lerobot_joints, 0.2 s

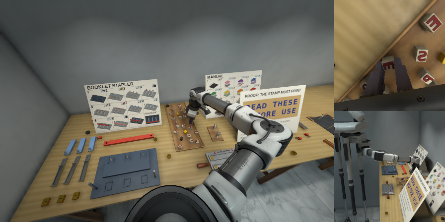R joints 55 94 -102 88 -86 78 142, 791 -114 826, 0 -1 -100, -94 34 0, 19. Torso joints 623. Base. Camera 252 7 1419, 72 6 -69, 8 -100 0
{"j1.pos": 54.6, "j2.pos": 94.3, "j3.pos": -102.3, "j4.pos": 88.3, "j5.pos": -85.5, "j6.pos": 78.2, "j7.pos": 142.4, "grip.pos": 17, "t1.pos": 623.3, "forward.pos": 0.0, "left.pos": 0.0, "turn_left.pos": 0.0}

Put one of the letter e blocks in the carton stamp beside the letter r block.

{"j1.pos": 54.8, "j2.pos": 95.2, "j3.pos": -101.5, "j4.pos": 88.7, "j5.pos": -84.7, "j6.pos": 79.0, "j7.pos": 142.5, "grip.pos": 0, "t1.pos": 623.3, "forward.pos": -0.1, "left.pos": 0.0, "turn_left.pos": 0.0}
